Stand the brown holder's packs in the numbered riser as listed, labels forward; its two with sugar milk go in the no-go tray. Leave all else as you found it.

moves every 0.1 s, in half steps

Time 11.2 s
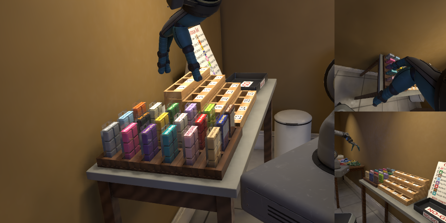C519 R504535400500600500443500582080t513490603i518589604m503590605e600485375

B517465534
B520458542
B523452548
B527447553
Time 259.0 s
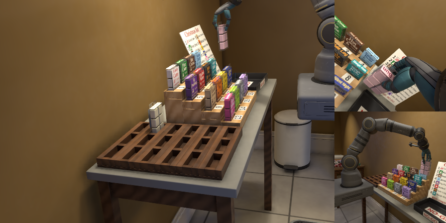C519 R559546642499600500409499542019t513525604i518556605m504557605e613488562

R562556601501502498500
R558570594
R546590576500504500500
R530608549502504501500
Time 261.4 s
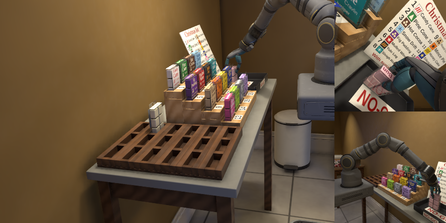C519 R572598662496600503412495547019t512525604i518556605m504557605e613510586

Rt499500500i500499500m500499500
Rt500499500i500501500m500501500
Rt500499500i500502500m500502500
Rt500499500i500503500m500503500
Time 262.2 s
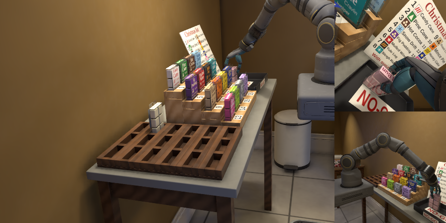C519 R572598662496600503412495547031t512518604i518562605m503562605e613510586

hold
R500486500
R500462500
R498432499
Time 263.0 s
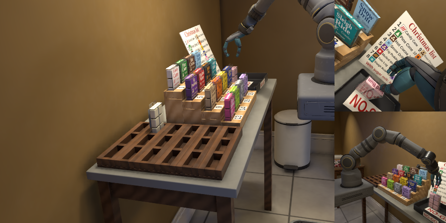C519 R571577660496600503411495545033t512517604i518562605m503563605e613502580

R452440433498496499500
R437450411498496499500
R429458400
R428464396
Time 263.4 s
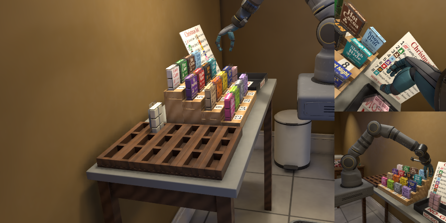C519 R559568644496600503410495543033t512517604i518562605m503563605e612493569

R426468396499498498500
R426472396
R424474395
R424476395498498499500
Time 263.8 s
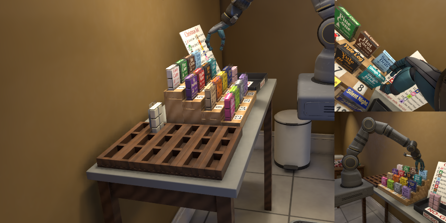C519 R546563625497600502409496542033t512517604i518562605m503563605e612486557

R424476395
R426478396
R425478393500498500500
R425480393
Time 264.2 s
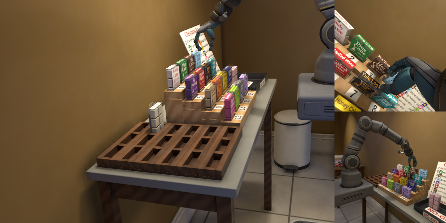C519 R533559605497600502409497541033t512517604i518562605m503563605e613484548

R424480395498498499500
R424482395499498498500
R423482395
R423486395
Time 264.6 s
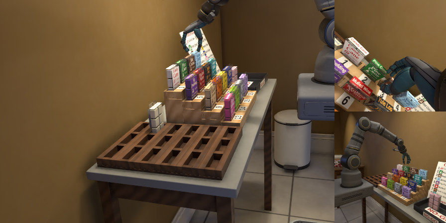C519 R519555586499600502408498540033t512517604i518562605m503563605e610484542

R423486395e467510460
R423490395e461514459
R423492395498498499500e457520458
R422498396
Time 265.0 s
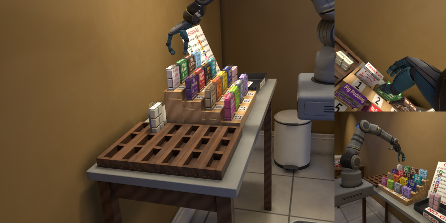C519 R505554566499600501408499540033t512517604i518562605m503563605e603486534

R420504398
R419514402
R418530406
R424550413500498500500
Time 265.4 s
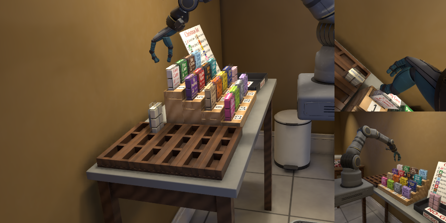C519 R490557548499600501408499539033t512517604i518562605m503563605e593493527

R433574426
R448592445498498499500
R469604469498496501500
R487600488
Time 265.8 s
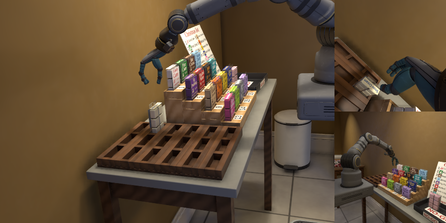C519 R482574538500600500407500538033t512517604i518562605m503563605e583505523

R498582499
R501554502500498500500
R501526502
hold
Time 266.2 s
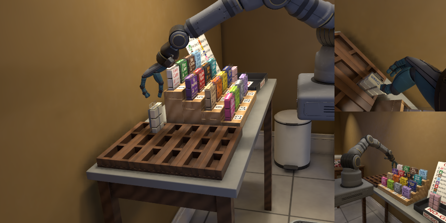C519 R482584538500600500407500537033t512517604i518562605m503563605e580509522

hold
hold
R503516503
R503534503
R503552503
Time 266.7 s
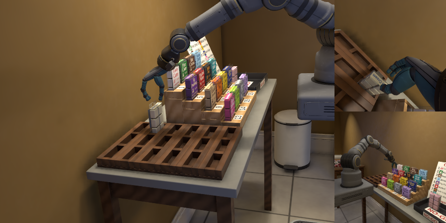C519 R482587539500600500407500537033t512517604i518562605m503563605e579510522

R501556502
R501552502
R501542502
R501526502
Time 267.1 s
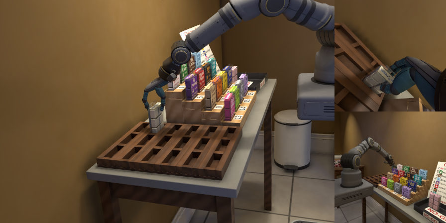C519 R482596539500600500407500537033t512517604i518562605m503563605e577514522

hold
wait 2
Rt500504500i500497500m500497500
Rt500509500i500491500m500492500
Rt500511500i500488500m500488500
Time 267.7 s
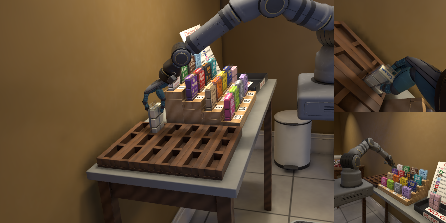C519 R482597539500600500407500537027t512520604i518559605m503560605e577515522

Rt501503500i500498500m500499500
Rt501507498i499497498m500500499
Rt502513496i499495497m500500498
R500496500t501513496i499493497m500497498
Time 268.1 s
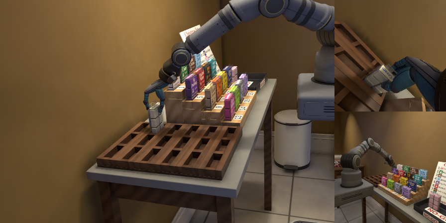C519 R482597539500600500407500537021t513524604i518557605m503558605e577515522

R500476500t501512497i500491498m500495499
R499450502
R501418502
R501394502
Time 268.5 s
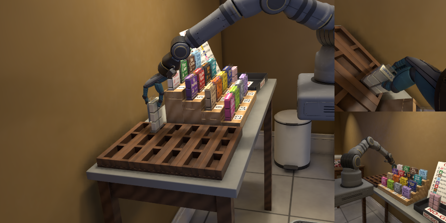C519 R482590539500600500407500537019t513524604i518556605m503556605e579511522

R501378502500502500500
R499372502
R501370502
R501368504
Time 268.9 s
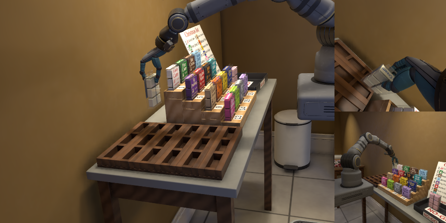C519 R482568539500600500407500537019t513524604i518556605m503556605e584503523

R504368507500502500500
R507370514
R514374524
R523382539
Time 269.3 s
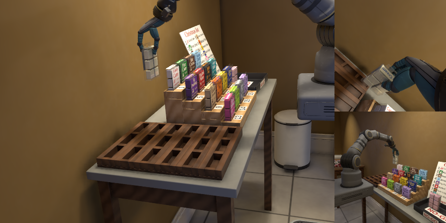C519 R483544541500600500408500538019t513524604i518556605m503556605e587499526

R534406559
R546432576
R559464588500502500500
R572488596
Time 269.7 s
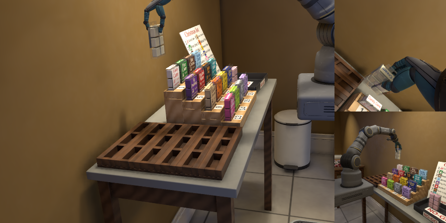C519 R491530553500600500408500538019t513524604i518556605m503556605e593493531

R581504598
R587512600500502500500
R588516596
R588520596
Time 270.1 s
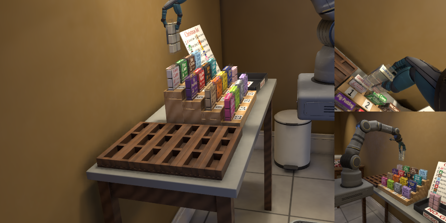C519 R506532571499600500408499539019t513524604i518556605m503556605e605485536

R589522594499502498500
R589524594t500512497
R587524593500502500500
R587524593500502500500
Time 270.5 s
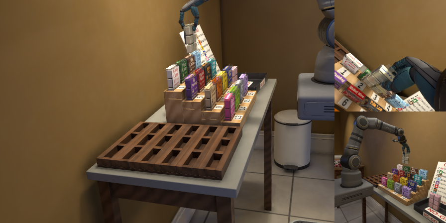C519 R522537588499600500408500540019t512524604i518556605m503556605e614482540

R589526592500504500500
R589526592
R589528592
R587528592501502498500
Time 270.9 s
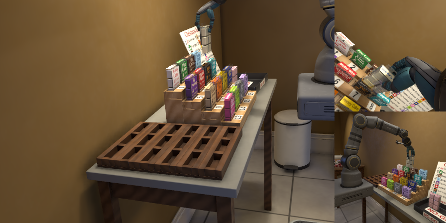C519 R538541604499600500409499542019t512524604i518556605m503556605e619481543

R587530592
R587530592501502498500
R588532590500502500500
R588534590500502500500e482512535
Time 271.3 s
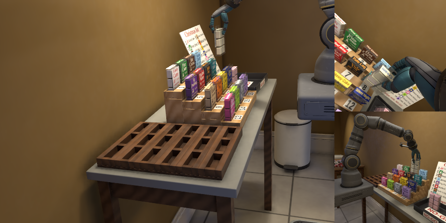C519 R554547621500600500410500543019t512524604i518556605m503556605e618482548

R588536590500504500500
R586538589
R586542589
R585546587
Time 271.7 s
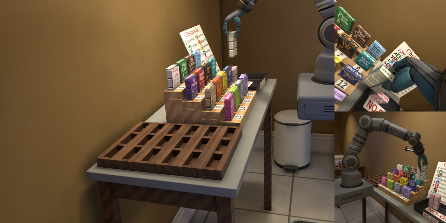C519 R569554637500600499410500544019t512524604i518556605m503556605e615485556

R581554584502502499500
R576560578
R564572565500504500500
R545580547500502500500
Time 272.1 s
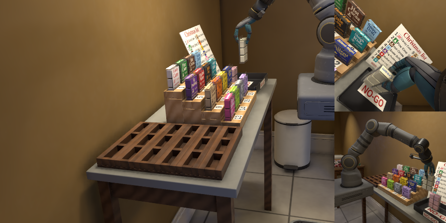C519 R583565652500600500411500545019t512524604i518556605m503556605e613492569

R524594525
R510600509
R502588501e488530528
R499566498t502512496
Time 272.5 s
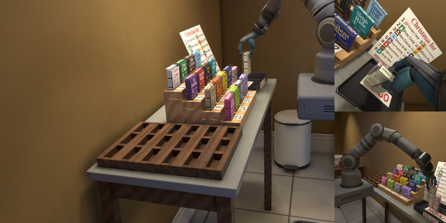C519 R587582655500600500411500546019t512524604i518556605m503556605e613499577

R498538499
hold
hold
hold
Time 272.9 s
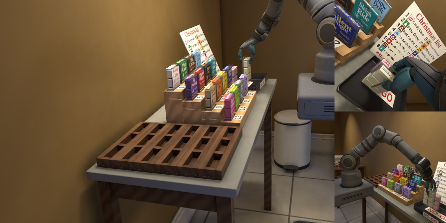C519 R587587655500600500411500546019t512524604i518556605m503556605e612501578

R501516498502502501500
R503532497501502502500
R503542495503502503500
R503540495
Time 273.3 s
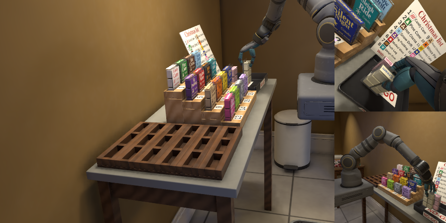C519 R587592655499600501412499547019t512524604i518556605m503556605e612502580

R502534494
R503526497502500501500
R502516499
hold
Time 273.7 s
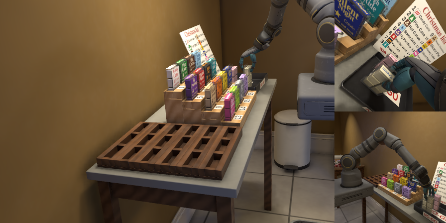C519 R588597654499600503412498547019t512524604i518556605m503556605e613503581

hold
hold
Rt501509498i499494499m500497499
Rt500503500i500498500m500499500
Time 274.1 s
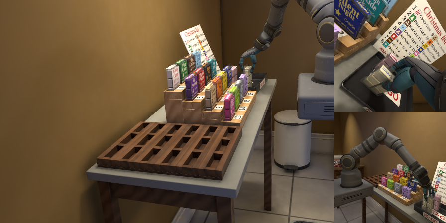C519 R588598654498600503412497547019t512524604i518556605m503556605e613503581

Rt500499500i500501500m500501500
Rt500499500m500502500
R498500499t500499500i500502500m500502500
Rt500498500i500502500m500503500
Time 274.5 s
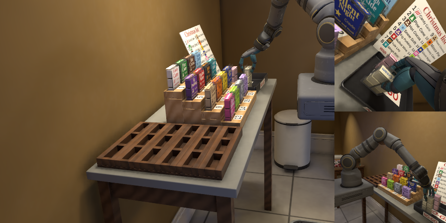C519 R588597654498600503412497547023t512522604i518558605m503558605e613503581

Rt500494500i500506500m500505500
Rt501493500i500506500m500505500
hold
hold
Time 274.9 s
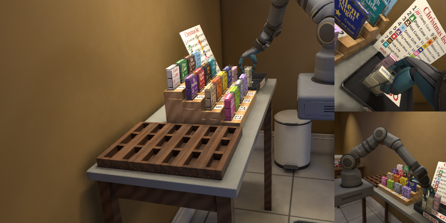C519 R587598654498600503412497547035t513516605i518563606m503563606e613503581

hold
hold
R500496500
R500478500
R500456500
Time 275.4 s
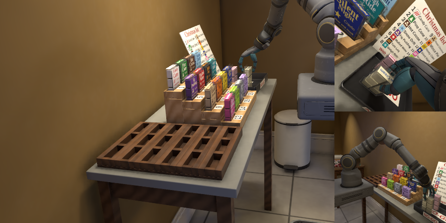C519 R588595654498600503412497547036t513515605i518564606m503564606e613503581

R501428498
R502410494
R508402477
R513408458
